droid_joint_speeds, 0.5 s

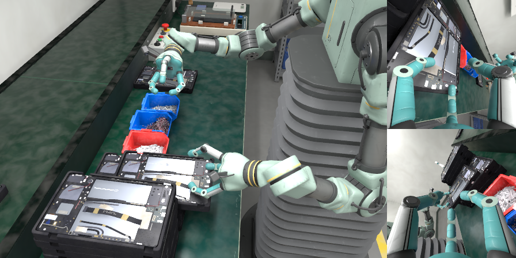R joints 44 16 -34 72 131 -81 133, 562 34 238, -1 98 -19, 0 -19 -98, 40, tips 0 -28 147, 24 14 147, -24 14 146. L joints -10 5 31 132 -150 91 -67, 420 273 151, 82 -39 -42, 38 -18 91, 74, tips 0 45 147, 40 -22 147, -39 -21 146. Torso joints 405. Camera 353 883 762, 11 -78 -62, -99 -14 1

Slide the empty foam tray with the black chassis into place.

[0.00, 0.00, 0.00, -0.01, 0.00, 0.00, 0.00, 0.71, 0.000, 0.000, 0.000, 0.000, 0.000, 0.000, 0.000, 0.000, 0.000, -0.19, 0.06, -0.02, 0.06, 0.24, -0.30, 0.13, 0.48, 0.000, 0.000, 0.000, 0.000, 0.001, 0.000, 0.000, 0.003, 0.001, 0.000]
